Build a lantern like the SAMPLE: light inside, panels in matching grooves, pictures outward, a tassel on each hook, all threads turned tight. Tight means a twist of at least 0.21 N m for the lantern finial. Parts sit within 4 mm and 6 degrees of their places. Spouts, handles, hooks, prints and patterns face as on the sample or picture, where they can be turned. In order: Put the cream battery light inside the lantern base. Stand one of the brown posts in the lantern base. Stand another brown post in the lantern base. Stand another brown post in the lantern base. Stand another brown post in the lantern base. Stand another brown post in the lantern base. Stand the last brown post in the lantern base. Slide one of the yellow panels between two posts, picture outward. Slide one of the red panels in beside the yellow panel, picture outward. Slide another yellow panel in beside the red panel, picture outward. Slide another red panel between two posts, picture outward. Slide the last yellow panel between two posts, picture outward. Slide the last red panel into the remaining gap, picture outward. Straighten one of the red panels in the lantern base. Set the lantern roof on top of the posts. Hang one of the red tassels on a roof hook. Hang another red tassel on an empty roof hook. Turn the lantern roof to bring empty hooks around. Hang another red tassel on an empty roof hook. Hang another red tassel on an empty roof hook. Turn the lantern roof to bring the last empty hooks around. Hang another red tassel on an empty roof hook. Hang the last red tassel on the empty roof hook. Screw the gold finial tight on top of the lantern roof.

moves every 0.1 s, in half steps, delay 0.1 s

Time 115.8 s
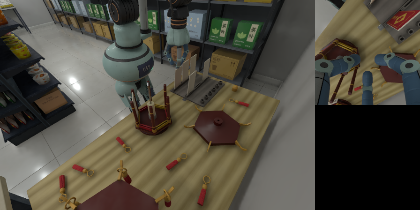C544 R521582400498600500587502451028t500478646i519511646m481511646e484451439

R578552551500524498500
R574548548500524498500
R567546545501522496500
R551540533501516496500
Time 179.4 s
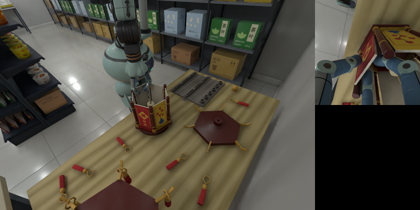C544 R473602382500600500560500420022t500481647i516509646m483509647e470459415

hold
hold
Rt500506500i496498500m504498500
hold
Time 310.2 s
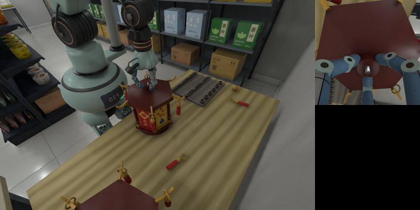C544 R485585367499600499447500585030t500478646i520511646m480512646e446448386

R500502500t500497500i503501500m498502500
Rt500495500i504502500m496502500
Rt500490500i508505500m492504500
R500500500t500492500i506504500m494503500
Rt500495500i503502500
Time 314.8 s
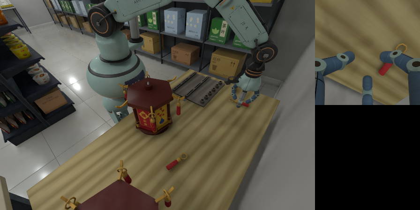C544 R595624378500600500558500581048t500468647i527516646m472516646e531508401

B503529500
B503526499
B503521499
B502516500
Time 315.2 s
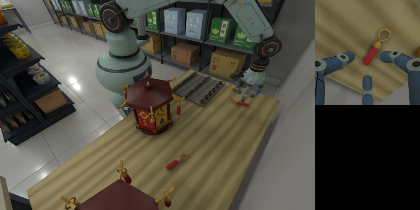C544 R603624388500600500558500581048t500468647i527516646m472516646e539508410

B501511500
B501507500
hold
hold
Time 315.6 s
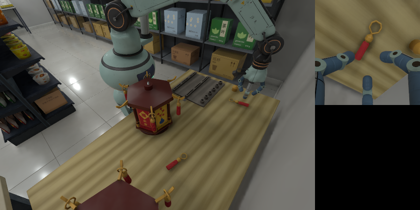C544 R606624391500600500558500581048t500468647i527516646m472516646e541508412

hold
hold
hold
R500516498t500503500i498499500m502499500
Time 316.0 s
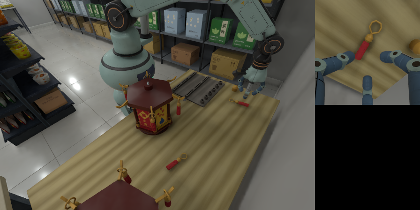C544 R606624390500600500558500581048t500468647i527516646m472516646e541508412

R499532494500498500500t500505500i496498500m504498500
R501540492
R501540492500498500500t500505500i497498500m504498500
R499536496t500501500i499500500m501499500
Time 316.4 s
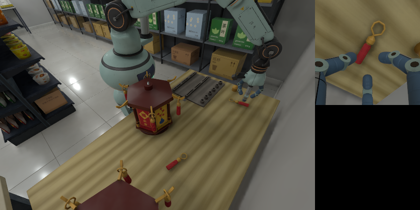C544 R606631389500600500557500582040t500472647i524514646m475514646e543514411

R500532498t500504499i496498499m504497499
R500530498t500501500i498499500m502499500
R500526498t500505498i495497498m505497498
R500514500t500499501i501501501m499501501
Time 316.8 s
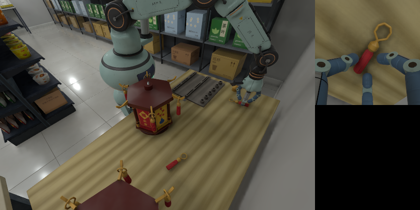C544 R606638389500600500557500582034t500475646i521513646m478512646e544519410

Rt500504499i495497499m505497499
Rt500498501i502501501m498501501
R500500500m499501501
Rt500503501i498499501m502499501
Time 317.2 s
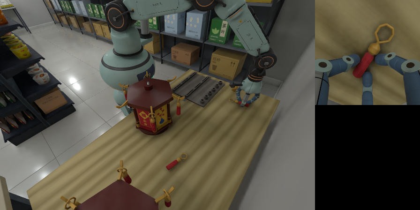C544 R606639389500600500557500582032t500476646i520512646m479512646e544519410

Ri497498501
Rm504498500
Rt500505500i496497500m505497500
Rt500506500i495497500
Rt500501500i498499500m505497500
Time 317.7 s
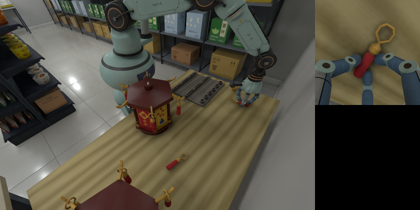C544 R606639389500600500557500582024t500481647i517510647m483510647e544519410

Ri500500499m506496499
Rt500499499m506496499
Rm507496499
Rm507496499
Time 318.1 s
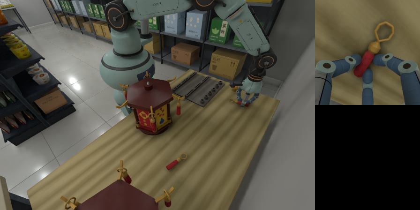C544 R606639389500600500557500582023t500479647i517510646m485509648e544519410

Rm507495498
Rm508495498
Rm508495498
hold
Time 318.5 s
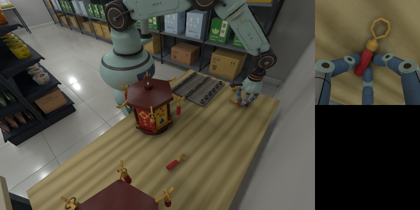C544 R606639389500600500557500582022t500478648i517510646m488508649e544519410

Rm508494498
R498504500t500506498i497498499m508494496
Rt500510496i492495496m512491492
Rt500515494i487492493m517489488
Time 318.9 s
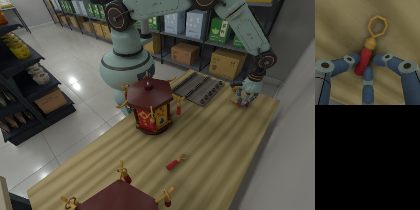C544 R606639389500600500557500582018t500478648i515509645m491508648e544519410

R498500500
R494480501499496504500
R482460505497490508500i496498498m512486491
R455458513495478521500
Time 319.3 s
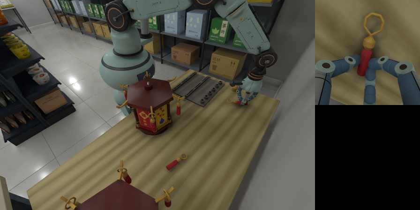C544 R604635389497600499554502584011t500479647i508505642m495509646e543515411

R424466517491464536500
R405468512485454549500
R396466505482450555500
R391462504482450559500
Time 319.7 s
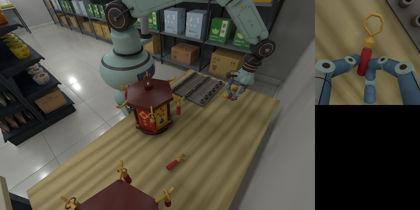C544 R584627391468593484521524595011t500479647i509505642m495509647e543508417

R389456504484452559500
R388456510487454561500
R389458514489458560500t500513494m511485491
R390462520492464558500
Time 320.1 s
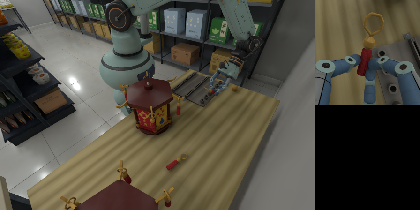C544 R559617392442571460476532592011t500479647i509505642m495509647e543504425

R388464525496468557500
R388460525498468557500
R392454520498468557500
R407450514497472551500
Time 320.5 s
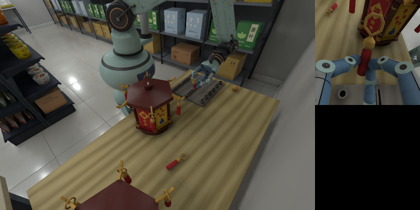C544 R535607397430543442444517581011t500480647i508505642m495509647e544501433

R425456509499478545500
R443474498498486531500
R462496489498492516500m510484491
R482504490
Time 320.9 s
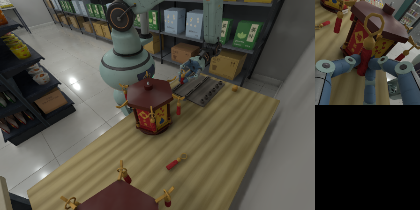C544 R522601396430526433432504573011t500480647i508505642m495509647e544501436

hold
hold
R498506502491504493500
R499512504484506484500
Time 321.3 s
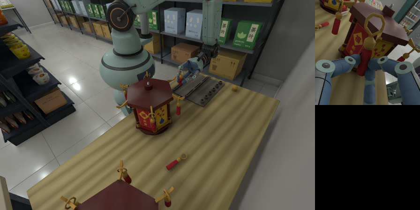C544 R522602396430525433433507574011t500479647i508505642m494509647e544502436

R501514504481508481500
R500516502481508479500
R496518499485506482500
R489518496490504489500
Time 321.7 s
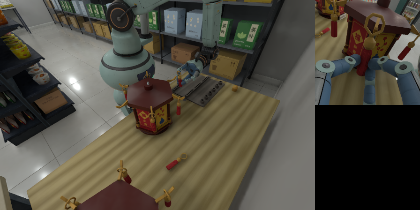C544 R521606396430526434439526575011t500479647i508505642m494509647e545504436

R486516490
R486516488500500498500
R486514490
R487512492
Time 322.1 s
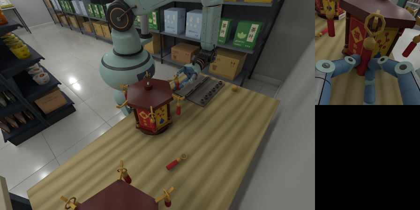C544 R518609394430527434440529575011t500479647i508505642m494509647e546507434

R489512492
R493510493
R495506497i497498499m510483491
hold
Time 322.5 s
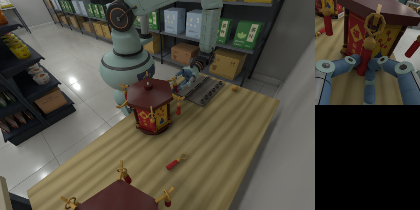C544 R516611393430527434440529575011t500479647i508505642m494508647e546508433

hold
hold
R502498498502510502500
R504498497505520503500
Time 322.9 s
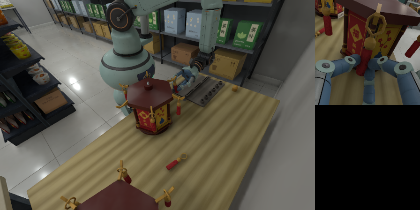C544 R516611393428527436442528577011t500479647i508505642m494508647e546508432

R503498495507524505500
R501498496507522505500
R502500498
R500504500500504500500
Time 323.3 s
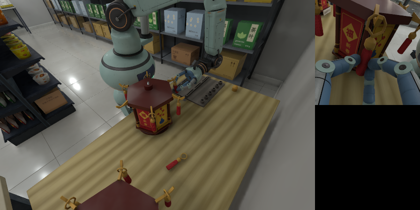C544 R517611392419527448453523585011t500479647i508505642m493508647e546509426

hold
hold
hold
Rt500507497i499499499m506493495
Rt500499500i500499500m501500500
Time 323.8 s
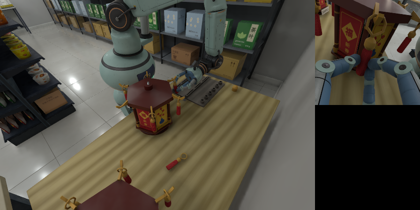C544 R517611392419527448454523585011t500479647i508505642m493508647e546510426

Rt500498500i502501500m498501500
Rt500496500i504502500m496502500
Rt500493499i510506501m487505499
Ri510505503m484505499
